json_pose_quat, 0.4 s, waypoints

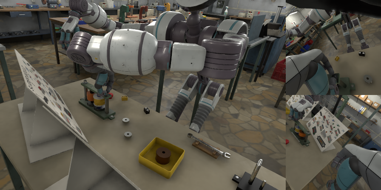R 573 -532 202, 0 0 -100, 94 35 0, 44, tips 21 26 153, 30 90 155, 6 90 154. L 689 -75 112, 0 2 -100, 90 44 1, 3, tips 25 -41 132, 27 -72 135, 9 -56 79. Base. Camera 1152 532 514, -67 -57 -47, -67 74 7
{"right": {"position": [0.573, -0.532, 0.202], "rotation": [0.001, -0.571, -0.821, -0.002], "gripper": 0.044, "thumb": [0.021, 0.026, 0.153], "index": [0.030, 0.090, 0.155], "middle": [0.006, 0.090, 0.154]}, "left": {"position": [0.689, -0.075, 0.112], "rotation": [0.005, -0.529, -0.849, -0.006], "gripper": 0.003, "thumb": [0.025, -0.041, 0.132], "index": [0.027, -0.072, 0.135], "middle": [0.009, -0.056, 0.079]}, "base": [0.000, 0.000, 0.000]}

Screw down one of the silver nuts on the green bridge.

{"right": {"rotation": [0.001, -0.571, -0.821, -0.001]}, "left": {"position": [0.691, -0.071, 0.112], "rotation": [0.002, -0.133, -0.991, -0.003], "gripper": 0.006, "thumb": [0.025, -0.039, 0.132], "index": [0.026, -0.075, 0.135], "middle": [0.009, -0.056, 0.082]}}
